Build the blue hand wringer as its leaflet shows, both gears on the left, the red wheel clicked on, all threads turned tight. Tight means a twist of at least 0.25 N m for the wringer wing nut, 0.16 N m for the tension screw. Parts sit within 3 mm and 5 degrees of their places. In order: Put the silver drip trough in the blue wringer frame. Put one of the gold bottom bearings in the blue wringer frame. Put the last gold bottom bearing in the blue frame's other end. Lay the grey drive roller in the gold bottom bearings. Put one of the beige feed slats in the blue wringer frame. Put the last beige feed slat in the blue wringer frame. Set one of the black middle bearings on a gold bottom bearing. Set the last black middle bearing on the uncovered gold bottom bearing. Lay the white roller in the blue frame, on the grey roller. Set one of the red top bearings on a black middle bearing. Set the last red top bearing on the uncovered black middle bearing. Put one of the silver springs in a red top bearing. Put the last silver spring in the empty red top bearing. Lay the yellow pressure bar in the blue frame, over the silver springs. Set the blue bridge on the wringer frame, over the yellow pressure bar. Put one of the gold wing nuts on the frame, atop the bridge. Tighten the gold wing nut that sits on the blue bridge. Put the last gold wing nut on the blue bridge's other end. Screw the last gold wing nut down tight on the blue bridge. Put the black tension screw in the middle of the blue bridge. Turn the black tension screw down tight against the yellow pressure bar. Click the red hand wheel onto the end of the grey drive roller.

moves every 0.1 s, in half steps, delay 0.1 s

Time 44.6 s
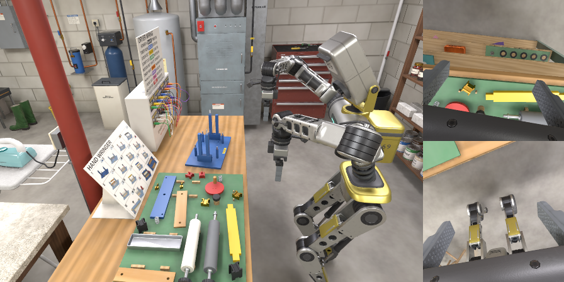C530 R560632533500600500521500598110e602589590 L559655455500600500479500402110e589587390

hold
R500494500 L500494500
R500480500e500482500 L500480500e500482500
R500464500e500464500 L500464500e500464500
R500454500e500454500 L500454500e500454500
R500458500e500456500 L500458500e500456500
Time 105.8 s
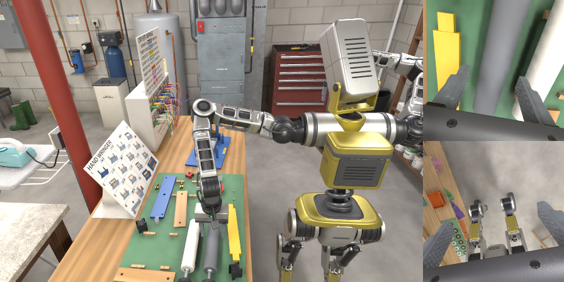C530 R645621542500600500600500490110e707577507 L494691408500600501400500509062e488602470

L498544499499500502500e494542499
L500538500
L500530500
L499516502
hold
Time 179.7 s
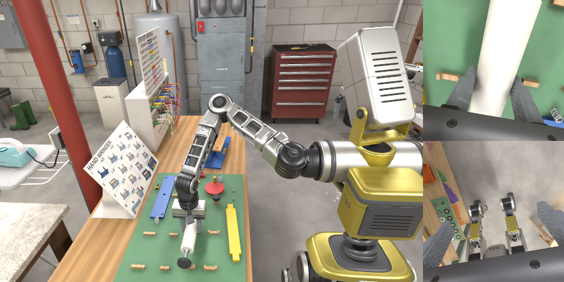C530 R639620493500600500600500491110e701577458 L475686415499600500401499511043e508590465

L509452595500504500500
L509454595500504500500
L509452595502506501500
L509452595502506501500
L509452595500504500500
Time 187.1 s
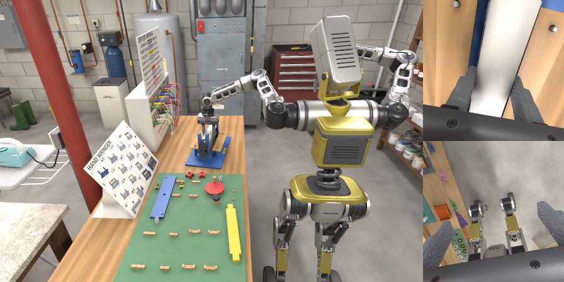C530 R646621573500600500600500491110e708578539 L490681574500600500403500523043e557599567

L501496498
hold
L500500500500500500511
hold
hold
hold
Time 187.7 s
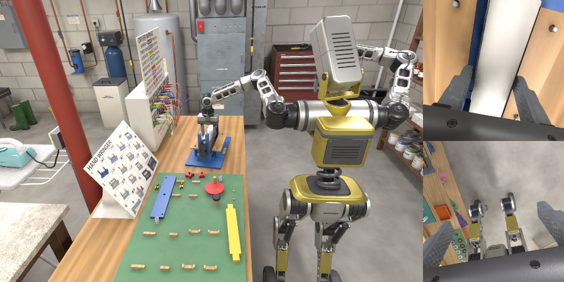C530 R646621573500600500600500491110e708578539 L490681574500600500403500523054e557599567

L501492498e499488497
L501476498
L500456500
L500438500
L500424491500498500500
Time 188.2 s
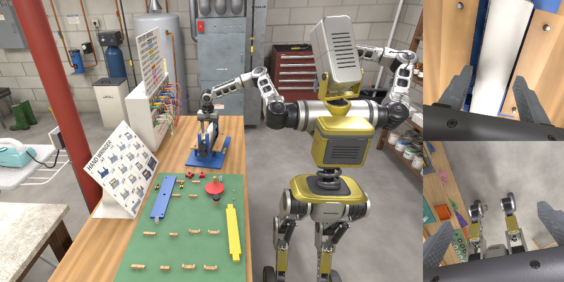C530 R646621573500600500600500491110e708578539 L490674574500600500403500523054e558596566

L497414476500494500500
L493416453500492500472
L490428429500492500500
L487446412500492500500
L486464402498490499500e480460478
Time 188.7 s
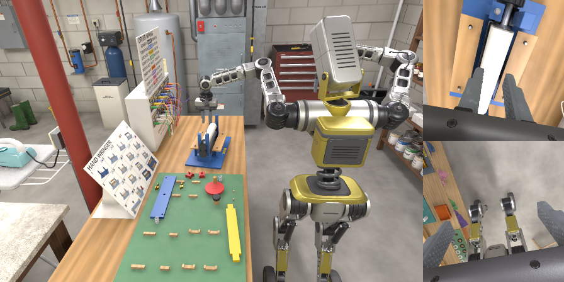C530 R646621573500600500600500491110e708578539 L488652559499600501401499517026e559582561

L484484397498490499500e470468480
L484506397500490500500
L485530404500490500500
L486554414498490499500
L488572424498490499500
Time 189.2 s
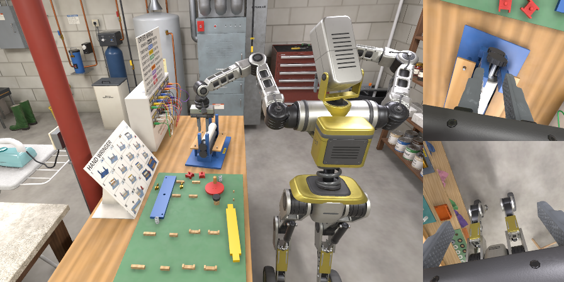C530 R646621573500600500600500491110e708578539 L484654535500600501400500508026e551578558

L491586435500490500500
L492592446500490500500
L493596453499492502500
L494596461499492502500e436534485
L494592463500492500500
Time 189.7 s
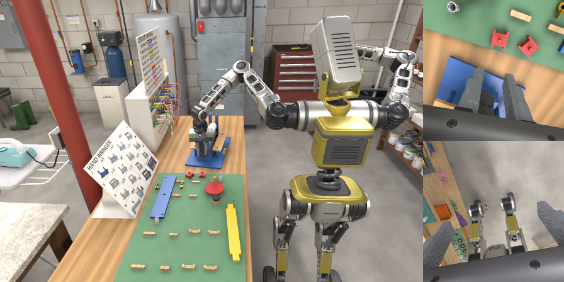C530 R646621573500600500600500491110e708578539 L482681518500600500400500499026e530587555

L495578470500494500500
L498558478500496500500
L499534488
L500512496499498502500
hold
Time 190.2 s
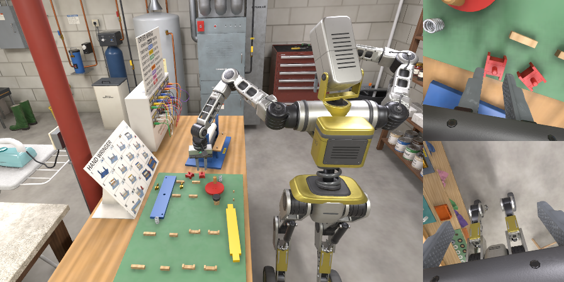C530 R646621573500600500600500491110e708578539 L481695513500600501400500495026e521593552

hold
hold
L497514501
L497526501
L497528501
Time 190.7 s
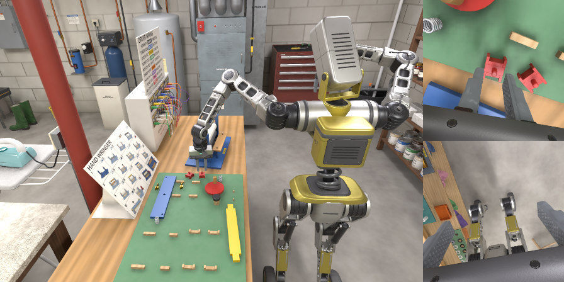C530 R646621573500600500600500491110e708578539 L481697513499600500400499495026e520595551

L499522502
L500512500
hold
hold
L500500500500500500474
hold
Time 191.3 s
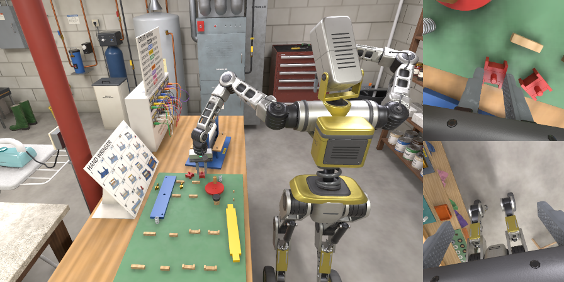C530 R646621573500600500600500491110e708578539 L481700514499600500400499495026e519596551

hold
hold
L500498500
L500484500501502498500
L502466501501506498500
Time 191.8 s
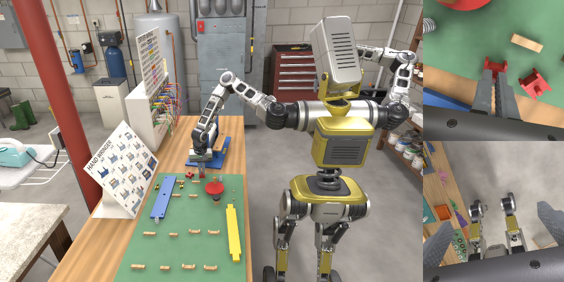C530 R646621573500600500600500491110e708578539 L481699514500600500400500495006e519596551

L511448510500516500500
L520434522500526500500
L532428533500532500500
L539430541498536499500
L542434545498538499500
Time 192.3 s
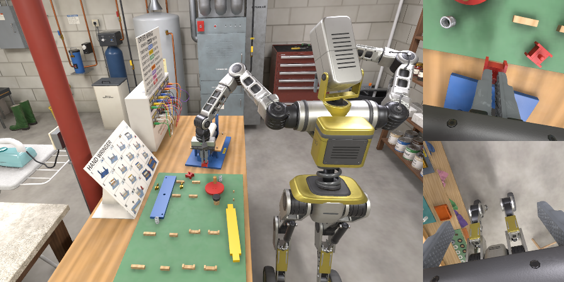C530 R646621573500600500600500491110e708578539 L486684519500600501401500516006e529587554

L544438546500538500500
L543442547501538498500
L539444550501538498500
L533448553500538500500
L528452560500538500500
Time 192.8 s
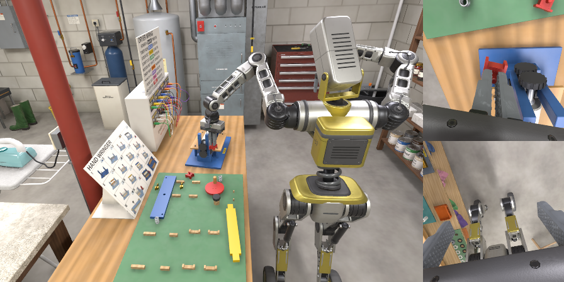C530 R646621573500600500600500491110e708578539 L498666534500600500415500553006e556576557

L520456565500538500500e557480491
L517458567501538498500
L513462570501540498500
L509466570500540500500
L504468574500538500500
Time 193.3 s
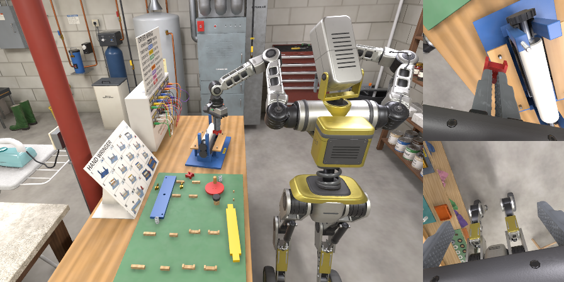C530 R646621573500600500600500491110e708578539 L502656550500600500437500578006e567573555

L501470575500538500500
L497474575500538500500
L495476579500538500500
L492478579501538498500e483500502
L490478580503538499500e477500501
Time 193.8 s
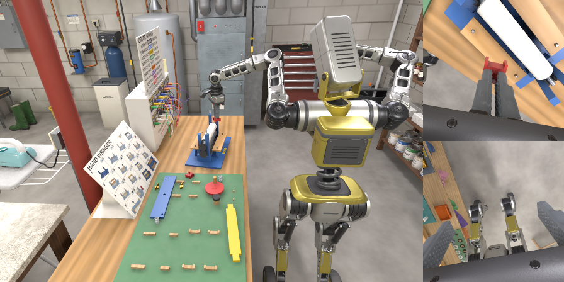C530 R646621573500600500600500491110e708577539 L502648573500600499472501596006e569573556

L489478582502538501500e472506506
L489478585500538500500
L488482591500538500500
L488488591502538501500
L490506583502534501500
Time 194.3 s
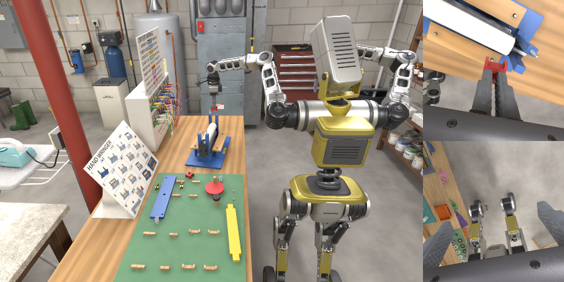C530 R646621573500600500600500491110e708578539 L499643596500600499508501600006e559578559

L491522570503528499500
L494536542503518499500
L497542514502508501500
L502542501
L500536500500502500500
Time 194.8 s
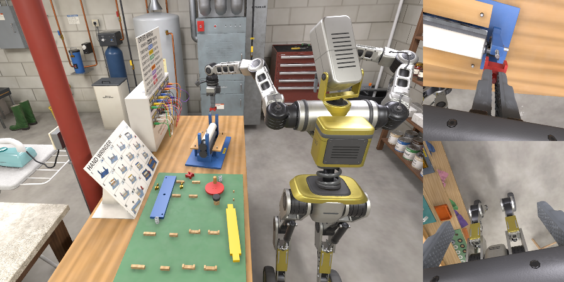C530 R646621573500600500600500491110e708578539 L498651606500600500522500597006e554585562

L500522500
hold
hold
hold
hold
L500504500502498501500
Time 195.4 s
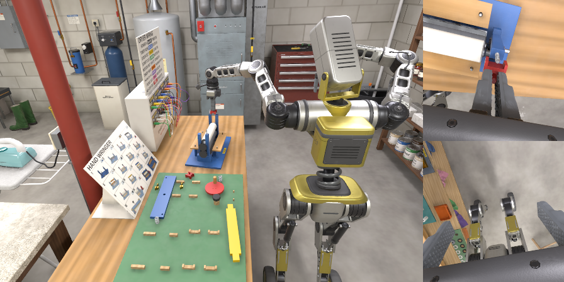C530 R646621573500600500600500491110e708578539 L498654606500600500523500597006e554587562

L500510500504496502500
L500512500
L500512500
L500512500
L500512500
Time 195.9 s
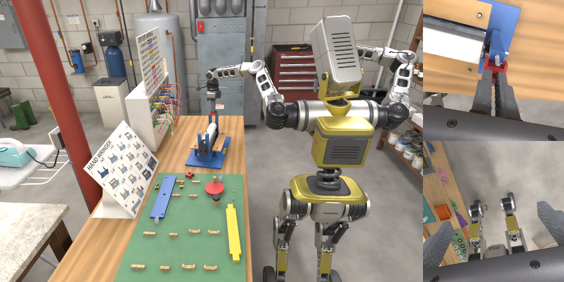C530 R646621573500600500600500491110e708578539 L498656606499600501521499598006e555587563

L500508500
L500504500
hold
hold
L500514500
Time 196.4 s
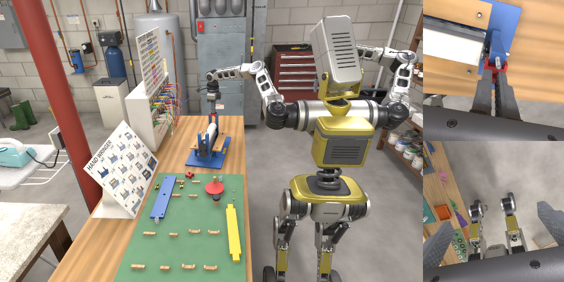C530 R646621573500600500600500491110e708578539 L498658606499600501521499598006e555588563

L500530500
L500544500500502500500
L502548501
L500540500e494514503
L500532500
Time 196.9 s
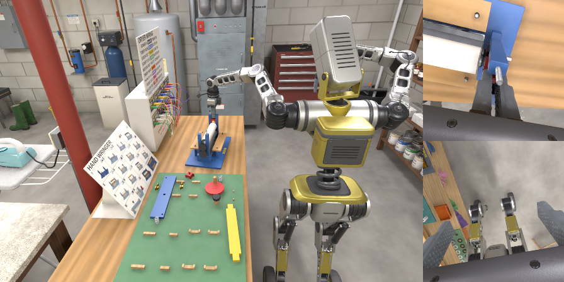C530 R646621573500600500600500491110e708578539 L498669606499600501522499597006e554593565

L500522500
L500518500500500500510
L500510500500500500509
L500500500
L502484501
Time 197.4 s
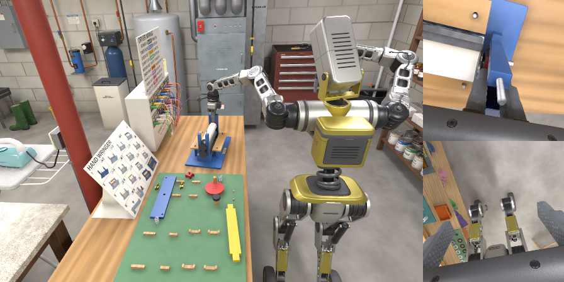C530 R646621573500600500600500491110e708578539 L498672606499600501522499597015e553594565

L500466500
L500448500
L500434500
L500426500
L497426496
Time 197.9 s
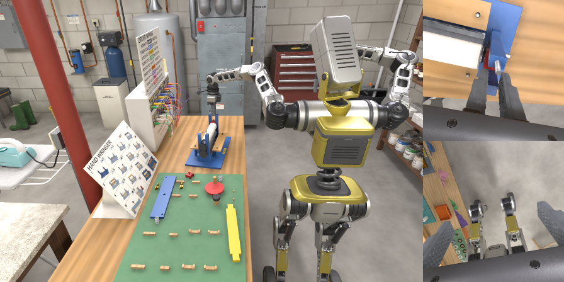C530 R646621573500600500600500491110e708578539 L498660606499600501522499598015e554589564

L483436476500504500500
L468450454500506500500
L452478432498506499500
L443502418498508499511e472472481
L441518415500508500500
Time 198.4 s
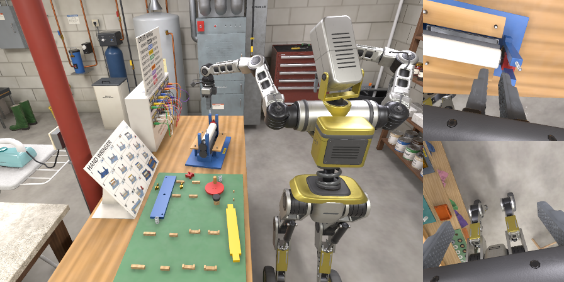C530 R646621573500600500600500491110e708578539 L488648592500600501527499596026e551579558

L443522416500510500500
L445526415500510500500
L448532414498508499500
L455538413497508501500
L460542412499510502500
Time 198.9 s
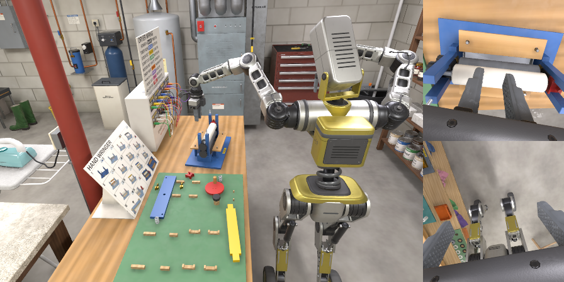C530 R646621573500600500600500491110e708577539 L474656569500600501535499594026e540576554

L468546411500510500500
L472550411500510500500e453496473
L477554414500510500500e451498472
L483558416500510500500e451502472
L487560417497510501500e451508472
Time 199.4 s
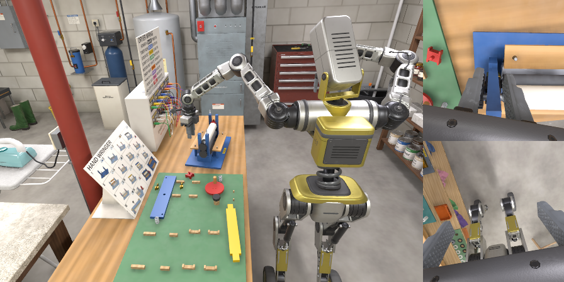C530 R646620573500600500600500491110e708577539 L467670545500600501544499590026e527576547

L492562417497510501500e451510468
L494562416500508500500e449512464
L496564417500508500500
L498562422500508500500
L498556431500506500500
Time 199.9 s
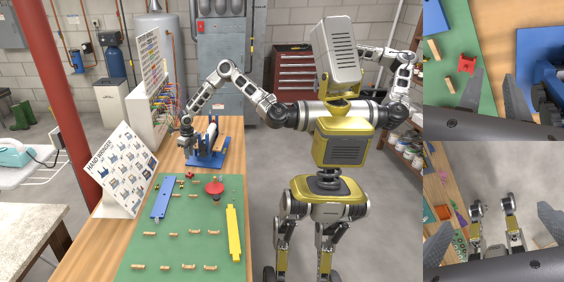C530 R646620573500600500600500491110e708578539 L465686525500600500551499586026e516579539

L497544444499504502500
L500530462499504502500
L501514480
hold
hold
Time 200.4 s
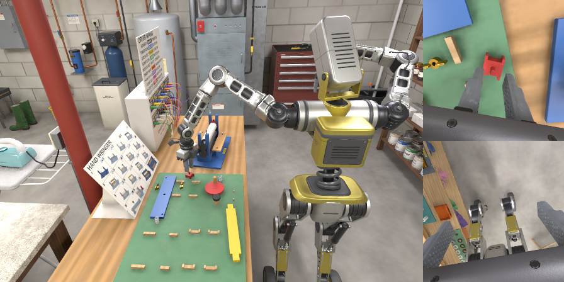C530 R646621573500600500600500491110e708578539 L465694514500600500554500584026e507583531

L498514499
L498528499498498499500
L498530499
L500522500
L500512500
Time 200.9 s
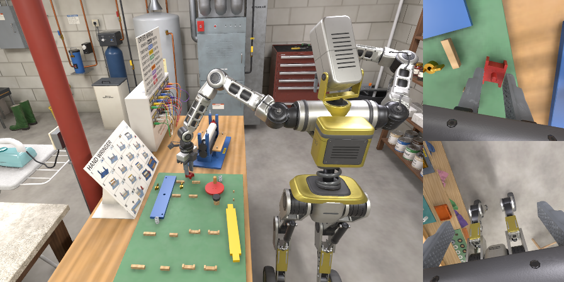C530 R646621573500600500600500491110e708578539 L465700514500600499553500585026e504587530

hold
L500500500
hold
L500500500502500501474
hold
hold
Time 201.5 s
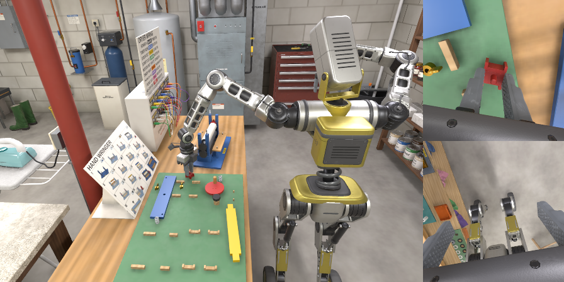C530 R646621573500600500600500491110e708578539 L465700514500600500553500585009e504587530

hold
L500496500
L500484500
L502466501500498500500
L503442506498494499500
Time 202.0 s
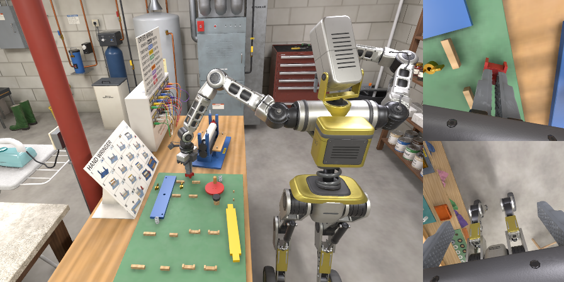C530 R646621573500600500600500491110e708578539 L465698514500600500553500585006e504586530

L507424513498492499500
L514410525500488500500
L523404534501484498500
L528404546501484498500
L531408552500484500500
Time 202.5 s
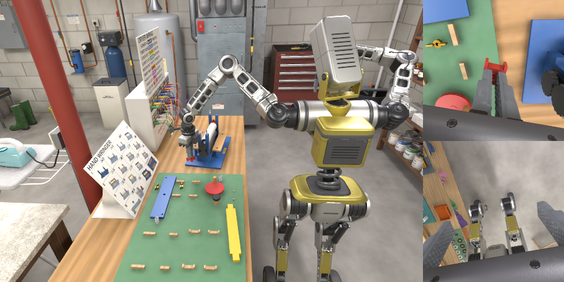C530 R646621573500600500600500491110e708578539 L468675520500600500543500590006e518574537

L535412559498484499500
L536416561499484497500
L536418564501484498500
L535422563500484500500
L536442561500486500500
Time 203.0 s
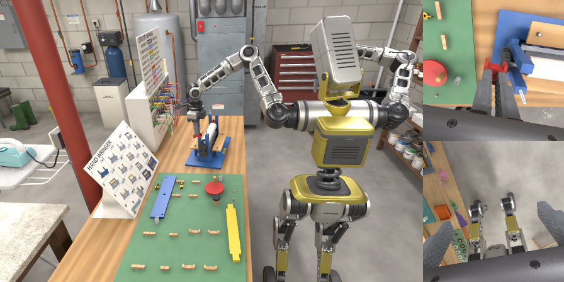C530 R646621573500600500600500491110e708578539 L479650538500600500528500596006e544565547

L534468556501490498500
L520504535501494498500
L506532514
L499542502
L498538499
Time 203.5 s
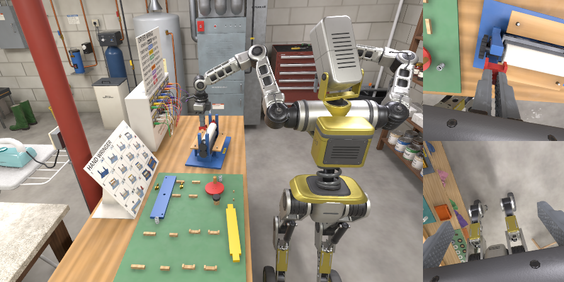C530 R646621573500600500600500491110e708578539 L483650547501600500523500597006e550567550

L501522498
hold
hold
hold
L499502502
L499506502499500502500
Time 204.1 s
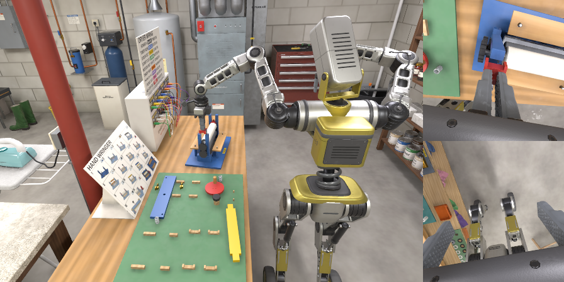C530 R646621573500600500600500491110e708578539 L484654546500600500523500597006e549569551

L499510502500498504500
L499512502
L499512502
L500512500
L500512500
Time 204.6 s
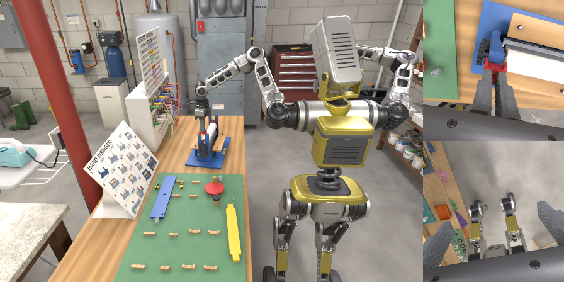C530 R646621573500600500600500491110e708578539 L483657547498600500522500598006e549570552

L500508500
hold
hold
L500516500
L500532500
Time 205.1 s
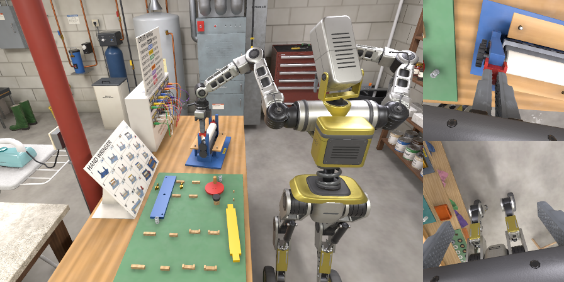C530 R646621573500600500600500491110e708578539 L483658547498600500522500598006e548570552

L500544500
L501546498
L500540500500502500500
L500532500e482508500
L502524501
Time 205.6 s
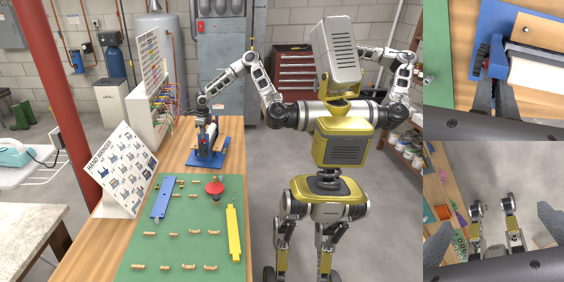C530 R646621573500600500600500491110e708578539 L483670547499600500523500597006e543575554

L500518500500500500510
L500510500501500498509
L500500500
L500482500
L500464500
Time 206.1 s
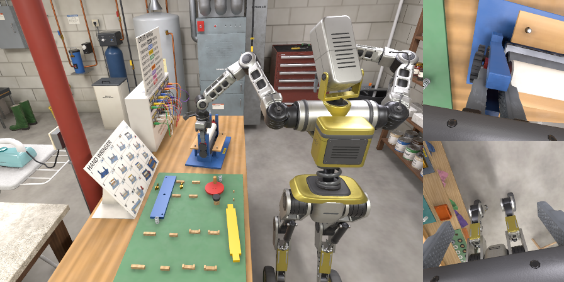C530 R646621573500600500600500491110e708578539 L483673547499600501523500597015e542575554

L500444500
L498432499499498502500
L497428496500490500500
L494436490498480499500
L481464476498470499500
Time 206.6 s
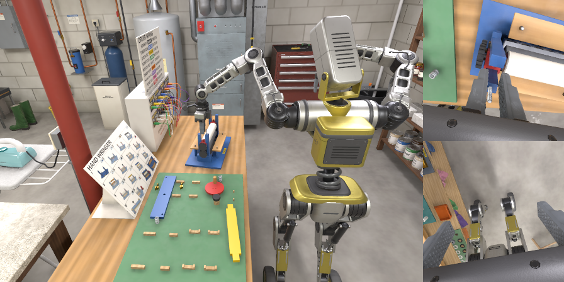C530 R646621573500600500600500491110e708578539 L483658546499600501520500598015e548570552

L472492463500464500519
L478518457500462500500
L491532457500462500500
L503536459500462500500
L513538462500462500500
